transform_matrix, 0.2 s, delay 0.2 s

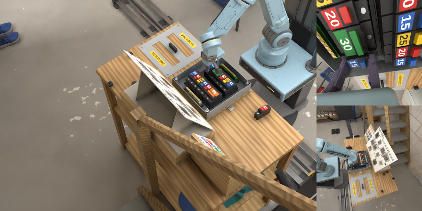R 452 -52 87, 1 1 -100, 100 0 1, 43. Base. Camera 1255 812 1613, -27 -47 -84, -81 59 -6
matrix: -0.001 1.000 0.009 0.452 1.000 0.000 0.012 -0.052 0.012 0.009 -1.000 0.087; gripper: 0.043
base: 0.000 0.000 0.000

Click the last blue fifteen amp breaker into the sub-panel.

matrix: 0.000 1.000 0.005 0.452 1.000 0.000 0.017 -0.052 0.017 0.005 -1.000 0.070; gripper: 0.033
